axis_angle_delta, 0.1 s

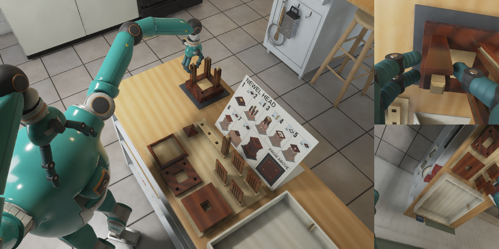R 209 -54 566, 26 0 -96, 0 100 0, 126, tips 0 -75 146, 12 74 147, -12 74 147. L 239 760 155, 1 -3 -100, 55 84 -2, 33, tips 0 25 145, 12 -24 147, -12 -26 147. Base. Camera 599 -312 1194, -21 56 -80, 94 34 0

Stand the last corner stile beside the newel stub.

right position: 0.0 0.0 0.0
left position: 0.0 0.1 2.9; rotation: 0.51 -0.75 0.42 0.1; gripper: 5.4; thumb: 0.0 1.1 0.0; index: 0.0 -1.1 0.0; middle: 0.0 -0.9 0.0
base: 0.0 0.0 0.0
